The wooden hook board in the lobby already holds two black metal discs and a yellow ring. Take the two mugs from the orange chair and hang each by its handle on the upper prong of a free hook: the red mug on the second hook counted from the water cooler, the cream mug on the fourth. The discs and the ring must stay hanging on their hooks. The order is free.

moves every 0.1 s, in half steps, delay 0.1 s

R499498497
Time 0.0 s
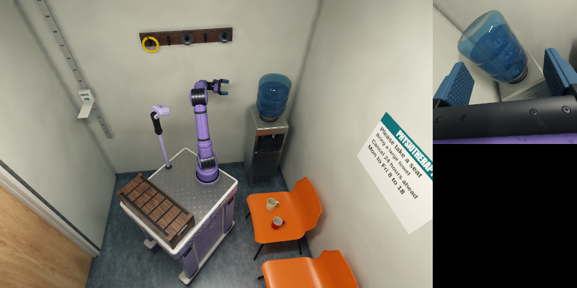C548 R522764641600507494492539408094e471719548

R504504490
R513514480500500504500
R528532466499498509500
R545548458499496516500
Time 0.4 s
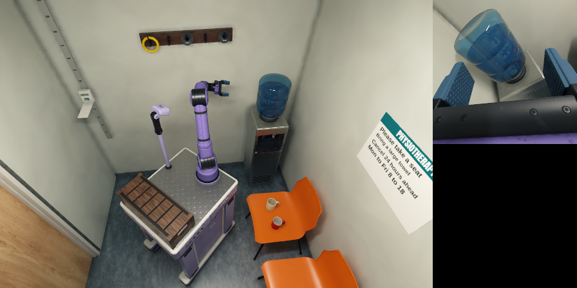C548 R524766638599509494491539408094e472719547

R565564453498496525500
R578578455497494531500
R584584456495494537500
R585586459495494542500
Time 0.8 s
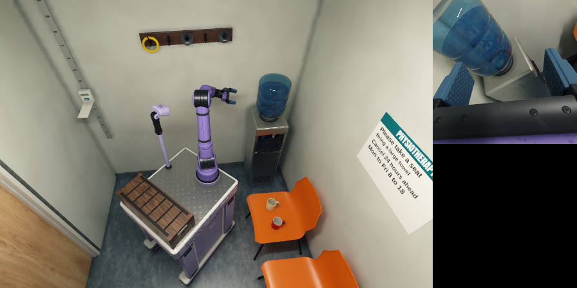C548 R539782629596528498488535407094e477717541

R588588461496494545500
R586586464497494543500
R584586463495494542500
R584586463493492541500
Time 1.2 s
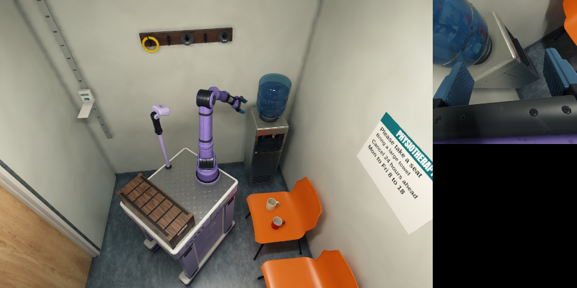C548 R558802621583556500482527405094e482716541

R583584462494492536500
R583586458493494533500
R580586456493494531500
R579586453492494528500
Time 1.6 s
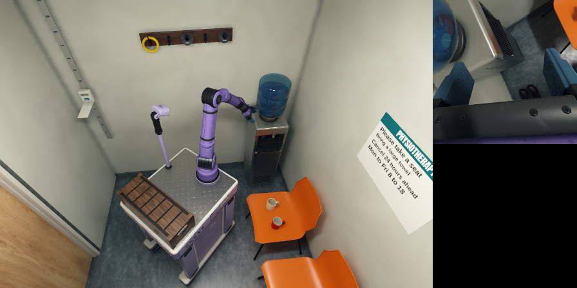C548 R577821613565576500481516403094e491719548

R576584451491494525500
R575586445491496522500
R571584440494494517500
R569584435494494513500
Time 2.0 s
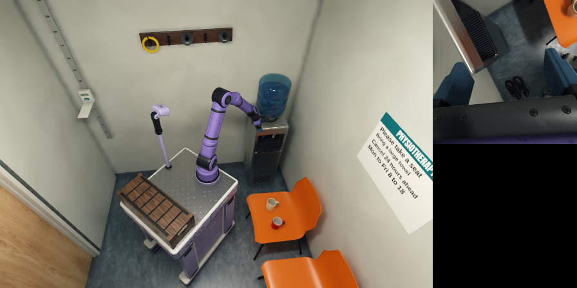C548 R594840603550586497483507402094e507725556

R565584430492494509500
R558584426493494507500
R553582420493492503500
R549578415494492501500
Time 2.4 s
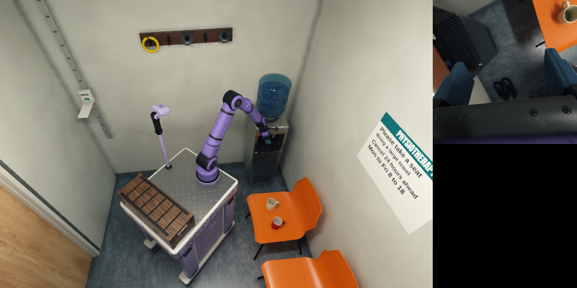C548 R608859587544589495487500401094e525733559

R544576412495492497500
R541574405496492495500
R534572405497492493500
R529572398496492491500e532580581
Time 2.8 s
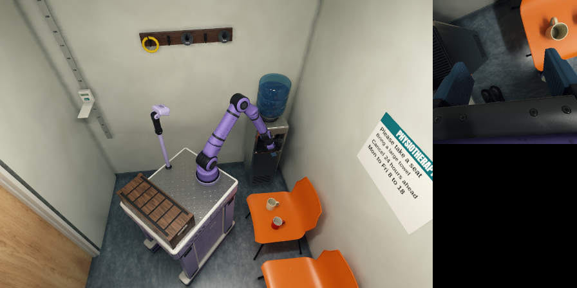C548 R618876568546588494493497400094e537743565

R523568399497492489500e533592582
R522566393499492487500
R517562395500492486500
R513562390500494486500
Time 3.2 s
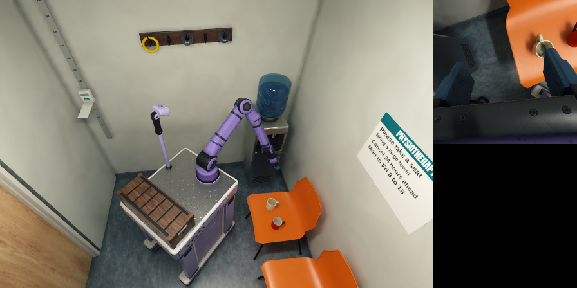C548 R624892546553585496499496400094e545762581

R509562388501494487500
R507562391502494485500
R504562392503496483500
R503562391503498483500
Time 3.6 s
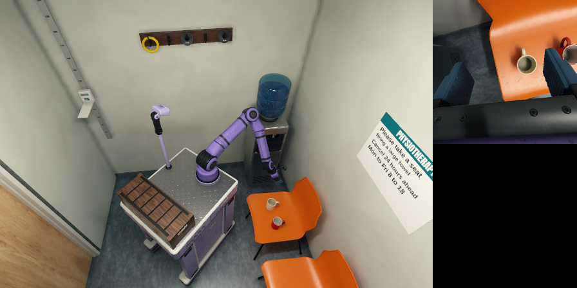C548 R626906522562579500504497400094e560787585

R499564388502498485500e579608441
R497566392504498486500e575604429
R496568394505498489500e568604422
R495570395504498490500e559604417
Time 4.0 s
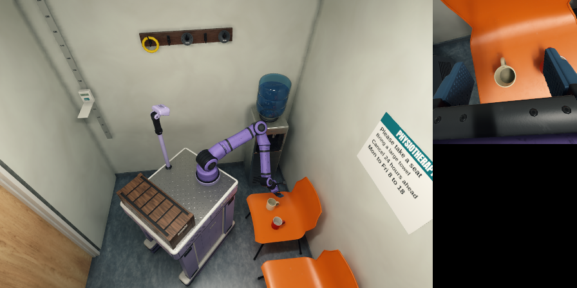C548 R627920498570572503505499400094e577810574

R495574400501498491500e550600413
R492580403
R491588409
R492594419501500498500
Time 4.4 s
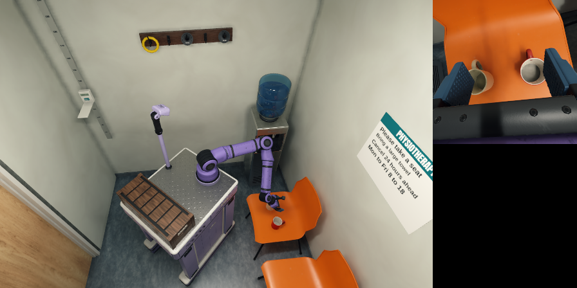C548 R626938477573568505506500400094e588832555

R494592437
R494588456
R494572475
R497548489
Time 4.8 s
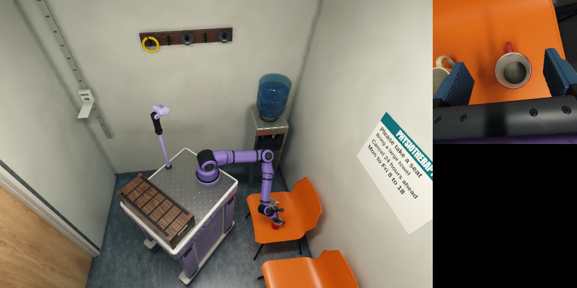C548 R625958464573568505507500400094e591853540

R498528496
hold
hold
hold
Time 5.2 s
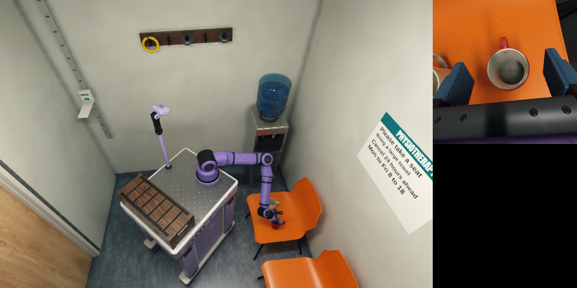C548 R625963463573568505506500400094e590859537

hold
R499496502
R498494503
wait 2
R498500499
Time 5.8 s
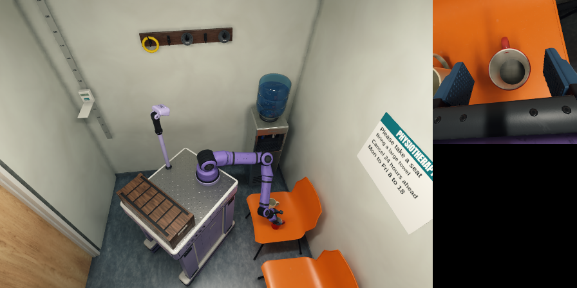C548 R625963464573568505506500400094e590858538

R498512499
R500526500500498500500e499518487
R500542500500496500500
R500552500500494500500
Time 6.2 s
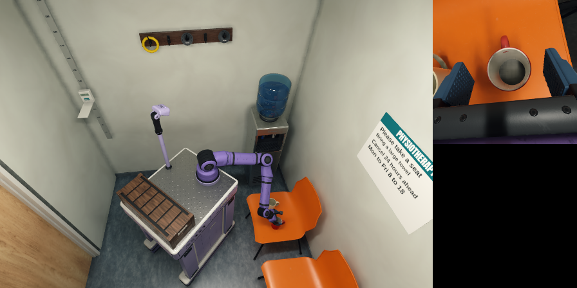C548 R625966464573568505507500400094e590860537

R503556499
R504554500500498500500
R504550500e499522468
R503542502e505504458
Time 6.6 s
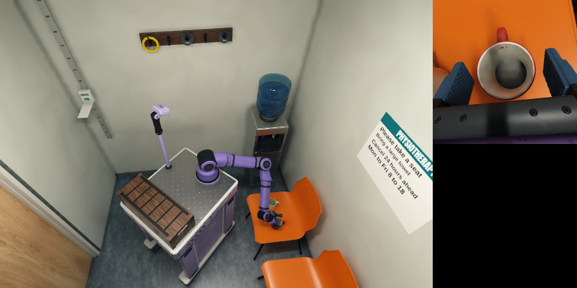C548 R626978464573568508510500401094e587870533

R503530499e503506469
R502522501e497512486
R500510500
R497502501
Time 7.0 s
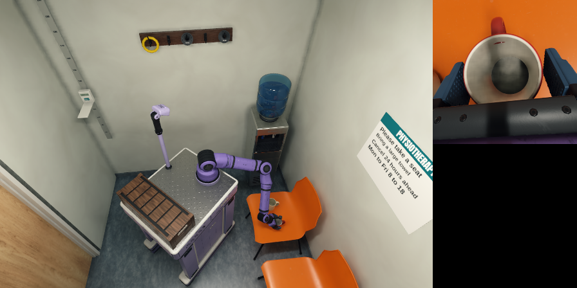C548 R627986464573568508510500401094e588872527

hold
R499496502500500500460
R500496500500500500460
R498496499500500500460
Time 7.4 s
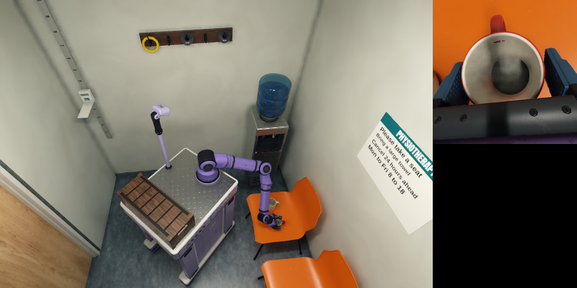C548 R627987464573568507510500401093e587872527

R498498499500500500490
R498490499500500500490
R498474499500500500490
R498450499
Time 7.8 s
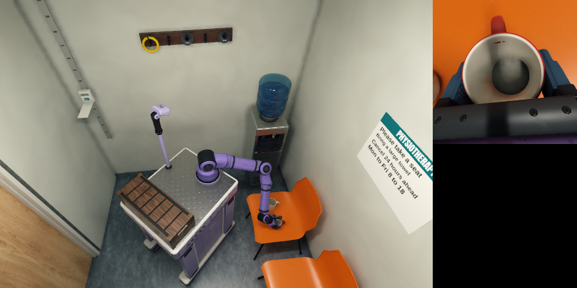C548 R627986464572568508510500401078e588872527

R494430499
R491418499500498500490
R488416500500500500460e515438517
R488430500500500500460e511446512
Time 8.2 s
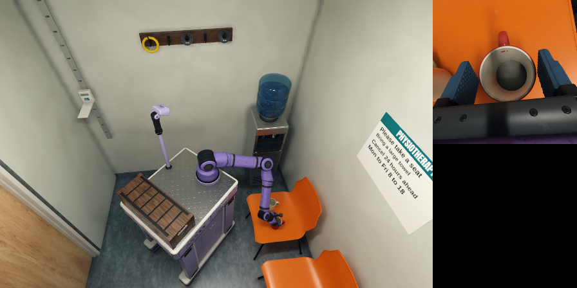C548 R626973464573568508510500401080e590863531

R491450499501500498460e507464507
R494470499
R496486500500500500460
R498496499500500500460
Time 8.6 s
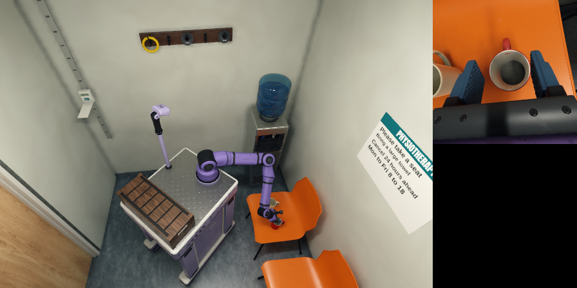C548 R625962464573568508510501401052e592854533

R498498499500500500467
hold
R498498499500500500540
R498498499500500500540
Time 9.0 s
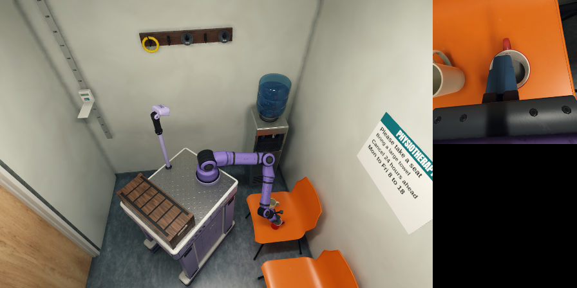C548 R624962464573568508510500401000e592854533

R498496499500500500540
R497496501500500500540
R499498502500500500540
R499498502501500498532
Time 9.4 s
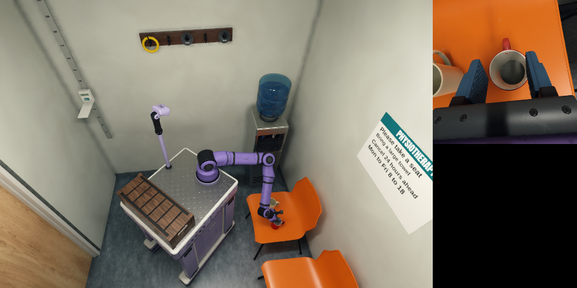C548 R624962464572568508510500401062e592853533

hold
hold
R498498499
hold
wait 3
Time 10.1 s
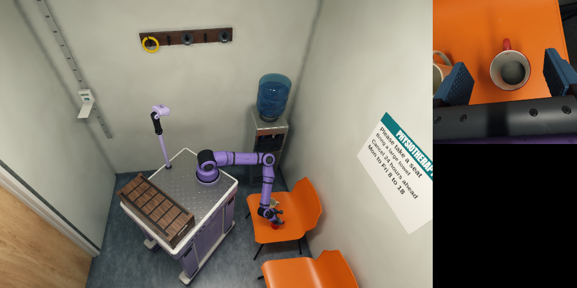C548 R625962464573568508510501401094e592854533

hold
R497498498
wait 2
R500500500
R497512501
R497528501
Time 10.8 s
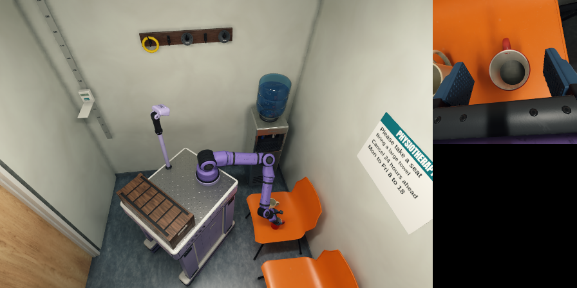C548 R624962464573568508510501401094e592854533

R499542502497500501500
R502552501
R503558502
R504556500
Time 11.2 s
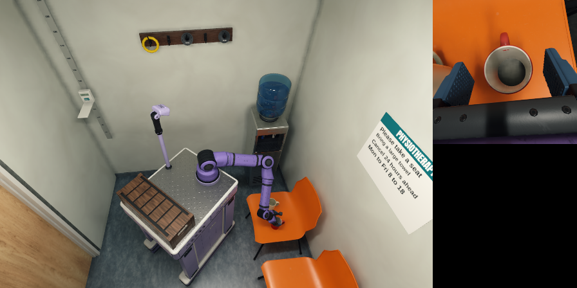C548 R625971464573568507510500401094e590861531

R505552503
R502544501e492532483
R503532499
R503524499
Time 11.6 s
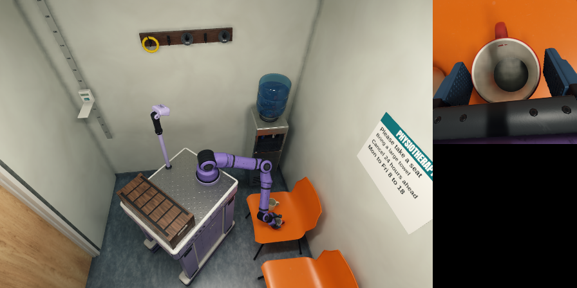C548 R626983464573568507510500401094e588870528

R500512500
hold
hold
R499496502500500500460
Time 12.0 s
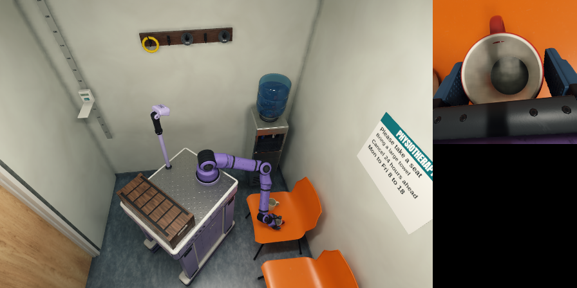C548 R627987464573568507510500401094e587873527

R499498502500500500460
R497498501500500500460
R498498499500500500490
R498496499500500500490
R498482499500500500490
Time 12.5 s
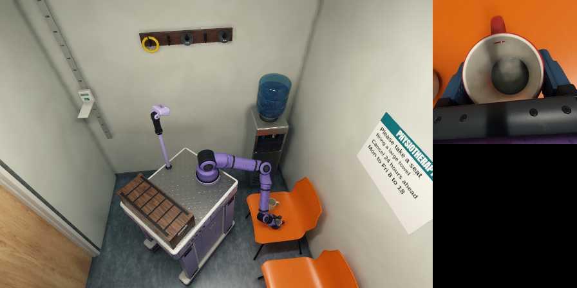C548 R627987464573568507510499401078e587872527

R497464501
R496438500
R494420499
R489416498e517438515
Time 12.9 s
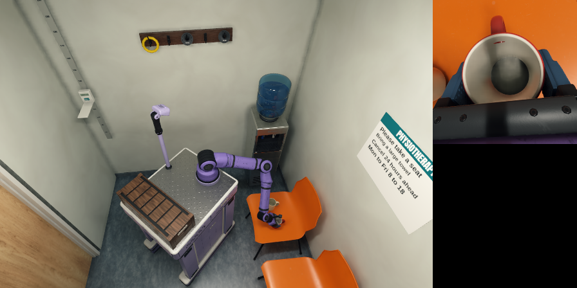C548 R626980464572569507510499401078e589867530

R488420500
R489436498
R492456497
R495478497
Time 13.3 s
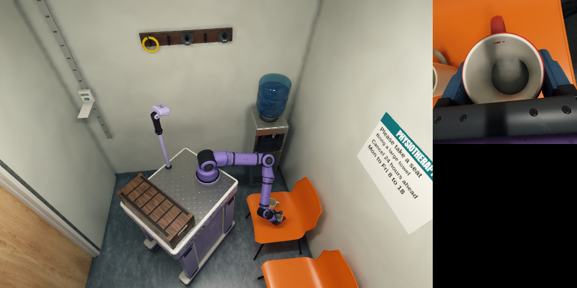C548 R624964464572569507510499401078e592855533

R497490501
hold
hold
R498480499
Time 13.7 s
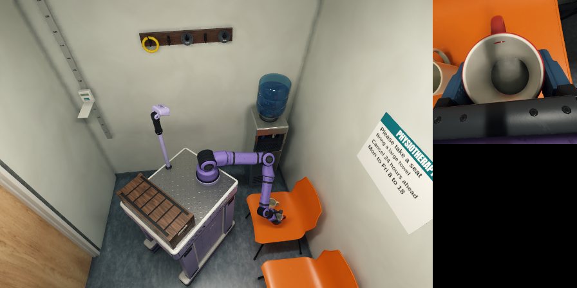C548 R624961464572569507510499401078e592854534

R499458502
R503432507501498498500
R506410513e505430522
R511392524500494500500e502410530
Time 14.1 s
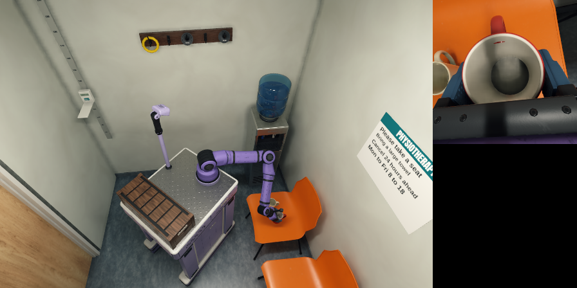C548 R624954465573568507511500401078e592848536

R516378534500490500500
R518374542500488500500
R519378549500488500500
R520380558501486498500
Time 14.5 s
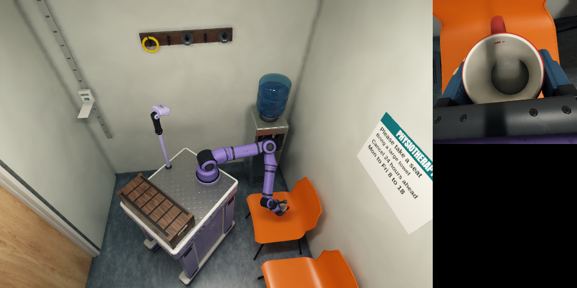C548 R627930471572569512517500401078e592827544

R520380562501486498500
R518384566501486498500
R516388572501484498500
R513390577500482500500
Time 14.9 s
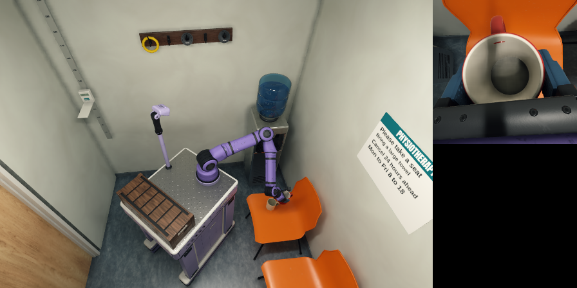C548 R631905485570568519526500404078e585806556

R511390580500482500500
R510394582504482498500
R507394587508480495500
R501396588510480495500
